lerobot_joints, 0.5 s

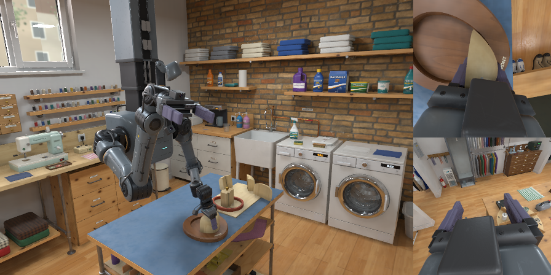R joints 66 15 2 97 -12 -86 9, 684 -377 786, 95 -24 -21, -22 -97 10, 94. L joints -10 27 -41 117 25 -95 89, 298 184 65, 9 17 -98, 93 -38 2, 52. Torso joints 556. Base. Camera 1154 -928 903, -60 76 -23, 79 61 -3
{"right_j1.pos": 66.2, "right_j2.pos": 14.6, "right_j3.pos": 2.1, "right_j4.pos": 97.1, "right_j5.pos": -11.7, "right_j6.pos": -86.0, "right_j7.pos": 9.4, "right_grip.pos": 100, "left_j1.pos": -10.0, "left_j2.pos": 26.7, "left_j3.pos": -41.3, "left_j4.pos": 116.7, "left_j5.pos": 25.4, "left_j6.pos": -95.2, "left_j7.pos": 88.6, "left_grip.pos": 55, "t1.pos": 555.9, "forward.pos": 0.0, "left.pos": 0.0, "turn_left.pos": 0.0}

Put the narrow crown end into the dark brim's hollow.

{"right_j1.pos": 66.2, "right_j2.pos": 14.5, "right_j3.pos": 2.2, "right_j4.pos": 97.1, "right_j5.pos": -11.7, "right_j6.pos": -86.0, "right_j7.pos": 9.3, "right_grip.pos": 100, "left_j1.pos": -10.3, "left_j2.pos": 25.9, "left_j3.pos": -41.3, "left_j4.pos": 114.8, "left_j5.pos": 25.5, "left_j6.pos": -93.4, "left_j7.pos": 88.2, "left_grip.pos": 45, "t1.pos": 555.9, "forward.pos": -0.2, "left.pos": 0.0, "turn_left.pos": 0.0}
